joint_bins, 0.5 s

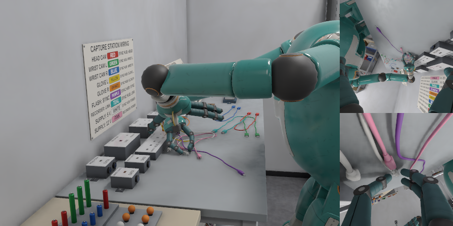R joints 71 19 -51 40 -74 90 11, 478 8 821, -47 58 -66, -88 -36 31, 19, tips 0 -18 146, 12 17 146, -12 18 147. L joints 49 85 -40 92 -43 81 24, 410 299 999, -13 -74 -66, 96 6 -26, 126, tips 0 102 126, 12 -102 129, -12 -102 128. Torso joints 477. Base. Camera 208 1260 1275, 24 -94 -24, -97 -24 -3

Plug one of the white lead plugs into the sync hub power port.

127 127 127 126 127 126 126 40 128 127 128 128 128 128 128 128 128 128 128 128 128 128 128 128 255 128 128 128 128 128 128 128 128 128 128 128 128 128
